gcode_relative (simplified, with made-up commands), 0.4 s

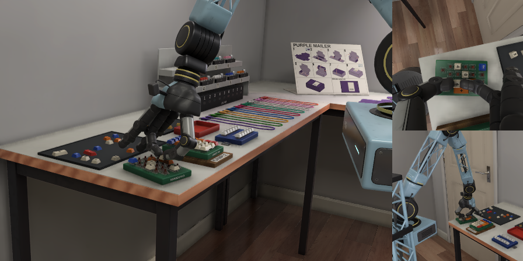R 571 -18 38, 19 33 -93, 86 -52 -1, 10, tips 0 -19 158, 30 111 168, 0 15 160, -30 115 165. Camera 286 900 340, 21 -95 -24, -97 -23 4

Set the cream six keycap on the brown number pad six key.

G91 G1 X1.9 Y-0.7 Z-9.4 A0.1 B-0.5 C-0.5 S0.0
